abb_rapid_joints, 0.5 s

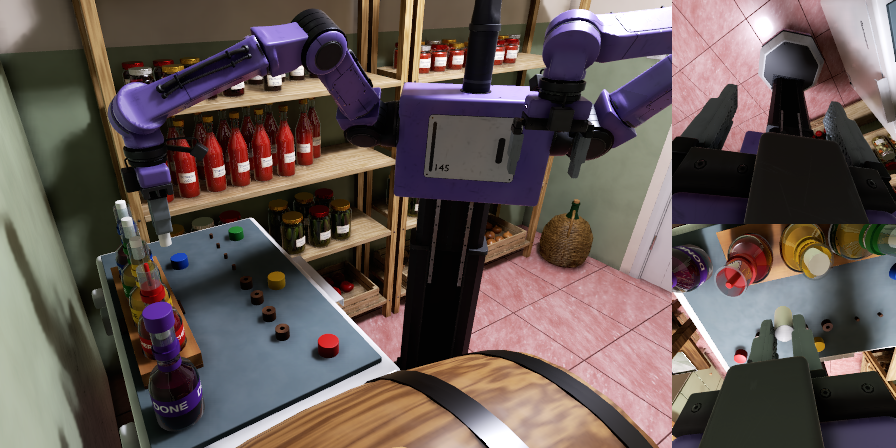R joints 138 10 -50 77 50 -83 18, 466 -575 1136, -1 0 -100, -76 -65 1, 20. L joints 155 39 65 122 -7 -103 101, 321 103 1239, 0 0 -100, 0 -100 0, 94. Torso joints 822. Base. Camera 1124 -124 1522, -87 -16 -47, -18 98 0
T_ROB_R: MoveAbsJ [138.2,9.8,-49.6,76.7,50.4,-83.0,18.4], vmax, fine, tool0;
T_ROB_R: g_MoveTo 20.2;
T_ROB_L: MoveAbsJ [155.3,39.3,64.8,122.0,-6.6,-102.8,101.0], vmax, fine, tool0;
T_ROB_L: g_MoveTo 94.0;
Set_torso [822.5];
Set_base [0.0,0.0,0.0];

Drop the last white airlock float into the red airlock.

T_ROB_R: MoveAbsJ [129.6,15.5,-44.7,55.9,53.5,-93.2,29.8], vmax, fine, tool0;
T_ROB_R: g_MoveTo 15.3;
T_ROB_L: MoveAbsJ [155.4,39.4,64.8,122.2,-6.6,-102.8,101.0], vmax, fine, tool0;
Set_base [0.2,0.0,0.0];
